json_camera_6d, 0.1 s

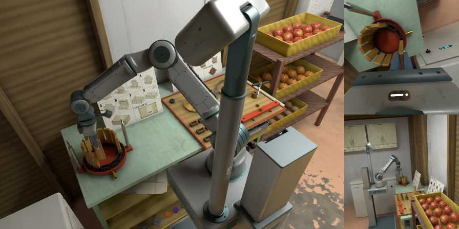R -328 118 1058, 5 74 67, 27 64 -72, 11. Base. Camera 1005, -5 -74 -67
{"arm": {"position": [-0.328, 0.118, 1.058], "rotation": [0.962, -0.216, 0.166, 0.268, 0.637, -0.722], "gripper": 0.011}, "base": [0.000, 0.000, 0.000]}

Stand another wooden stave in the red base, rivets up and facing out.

{"arm": {"position": [-0.327, 0.152, 1.088], "rotation": [0.962, -0.213, 0.171, 0.269, 0.637, -0.722], "gripper": 0.000}, "base": [0.000, 0.000, -0.001]}
